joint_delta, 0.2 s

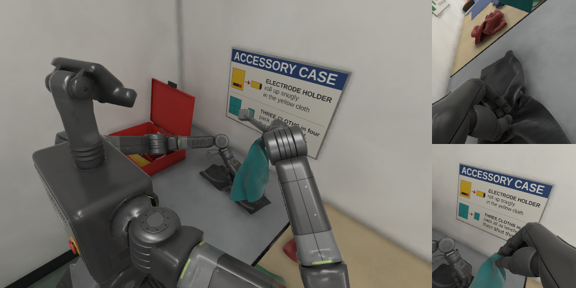R joints 86 78 -41 126 90 -64 53, 412 -233 1222, 29 50 -82, 93 7 37, 0, tips 15 45 125, 21 54 127, 4 49 126, -13 47 122, -28 49 109. L joints 68 6 -64 50 87 -68 -56, 559 -45 822, 0 0 -100, -1 100 0, 0, tips 17 -42 123, 21 -57 126, 4 -57 125, -12 -53 122, -28 -55 109. Torso joints 277. Base. Camera -92 -469 1559, 64 54 -55, 67 -74 5

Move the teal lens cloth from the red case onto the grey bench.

Rt503524491i498483494m501493496r500500500l500500500 L500500500500500500500511t498509502i499498499m500497500r500493500l500493500 B500500500
